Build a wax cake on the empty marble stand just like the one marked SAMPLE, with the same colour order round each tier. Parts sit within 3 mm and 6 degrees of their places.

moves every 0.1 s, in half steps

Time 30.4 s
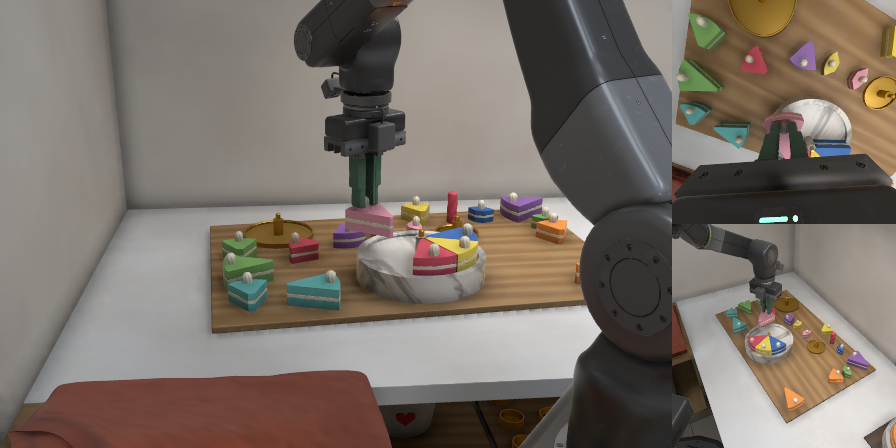C520 R512588511500600500583500555013e534474441

R579478521500594500500
R579478521500594500500
R577480521500596500500
R575484522500594500500
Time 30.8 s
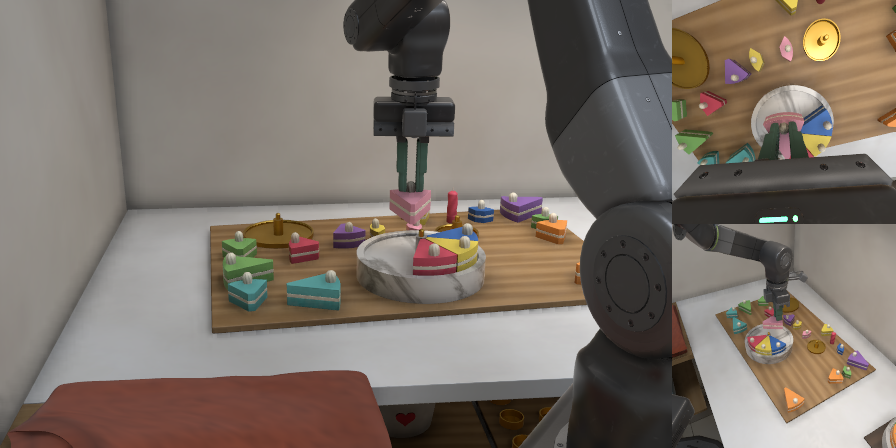C520 R529584516500600500599500488013e542472442

R568488519500584500500
R559494515500570498500
R541502509501550498500
R524508505502530500500
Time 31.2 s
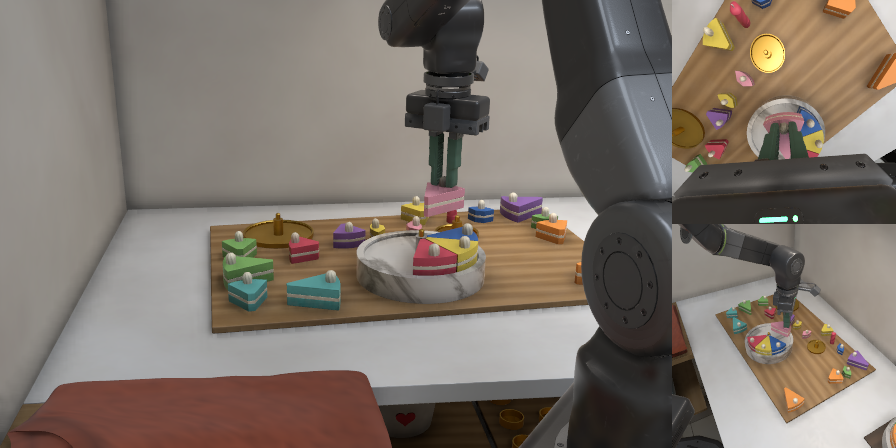C520 R540584519500600500584500445013e548472444

R510506500500514500500
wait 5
R499498496
hold
hold
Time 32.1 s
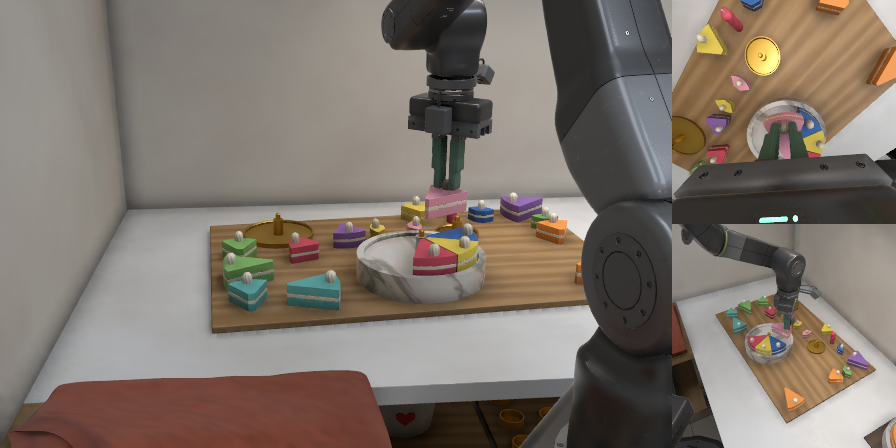C520 R540585519500600500582500442013e548472445

hold
R501516498
R499536496
R499546496
